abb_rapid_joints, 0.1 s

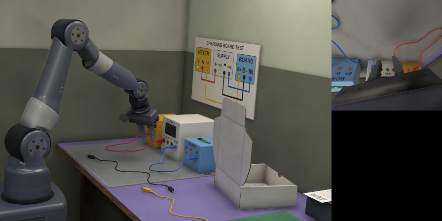R joints -15 28 90 11 37 -23, 557 155 898, 38 21 -90, -50 86 -1, 32. Torso joints 394. Base. Camera -301 -1530 1369, 47 86 -19, 88 -47 6
MoveAbsJ [-14.6,27.9,90.4,10.5,37.2,-22.8], vmax, fine, tool0;
g_MoveTo 31.6;
Set_torso [394.4];
Set_base [0.0,0.0,0.0];

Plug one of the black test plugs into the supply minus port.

MoveAbsJ [-14.3,25.2,94.4,20.1,39.4,-44.4], vmax, fine, tool0;
